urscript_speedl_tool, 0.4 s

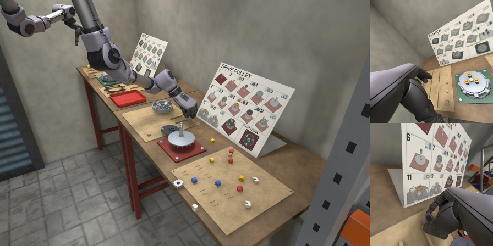R 26 564 1040, 6 99 13, 91 0 -41, 9, tips 15 29 125, 22 62 126, 5 43 74, -11 40 66, -27 38 60. L -673 334 1645, 0 100 0, -46 0 -89, 96, tips 15 12 123, 26 -105 124, 5 -106 125, -16 -106 122, -40 -102 103. Base. Camera 594, 0 50 87, 100 0 0

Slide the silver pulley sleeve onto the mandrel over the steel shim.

speedl(in_tool([0.000, 0.000, -0.006, 0.00, 0.00, 0.00]), a=5) # right
rq_move(255) # right
set_thumb([0.002, 0.024, -0.008]) # right
set_index([-0.003, -0.020, -0.007]) # right
set_middle([0.000, 0.000, -0.012]) # right
set_ring([0.000, 0.000, -0.009]) # right
set_little([0.000, 0.000, -0.008]) # right
speedl(in_tool([0.000, 0.000, 0.000, 0.00, 0.00, 0.00]), a=5) # left
rq_move(0) # left
set_thumb([0.000, 0.000, 0.000]) # left
set_index([0.000, 0.000, 0.000]) # left
set_middle([0.000, 0.000, 0.000]) # left
set_ring([0.000, 0.000, 0.000]) # left
set_little([0.000, 0.000, 0.000]) # left
set_base([0.000, 0.000, 0.000])
